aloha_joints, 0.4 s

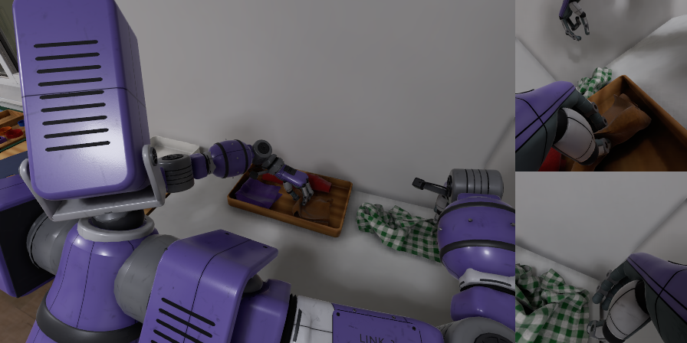R joints 82 80 -37 87 69 -63 20, 554 -527 953, 9 -3 -100, 96 -25 9, 23, tips 15 28 124, 24 66 125, 6 65 125, -10 40 66. L joints 105 -4 -79 32 124 -56 -75, 609 -159 816, 0 -31 -95, 0 95 -31, 0, tips 16 -42 122, 23 -56 124, 6 -55 124, -10 -43 56. Torso joints 342. Base. Camera -55 -314 1468, 71 34 -61, 41 -91 -3
[1.836, -0.065, -1.382, 0.563, 2.168, -0.982, -1.308, 0.00, 0.016, -0.042, 0.122, 0.023, -0.056, 0.124, 0.006, -0.055, 0.124, -0.010, -0.043, 0.056, 1.426, 1.398, -0.638, 1.522, 1.207, -1.093, 0.345, 0.24, 0.015, 0.028, 0.124, 0.024, 0.066, 0.125, 0.006, 0.065, 0.125, -0.010, 0.040, 0.066, 0.342, 0.000, 0.000, 0.000]

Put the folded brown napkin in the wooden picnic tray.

[1.845, -0.060, -1.397, 0.574, 2.155, -0.984, -1.285, 0.35, 0.015, -0.018, 0.124, 0.024, -0.077, 0.126, 0.007, -0.077, 0.125, -0.010, -0.040, 0.063, 1.426, 1.398, -0.638, 1.521, 1.207, -1.093, 0.345, 0.24, 0.015, 0.028, 0.124, 0.024, 0.066, 0.125, 0.005, 0.065, 0.126, -0.010, 0.040, 0.066, 0.342, 0.000, 0.000, 0.000]
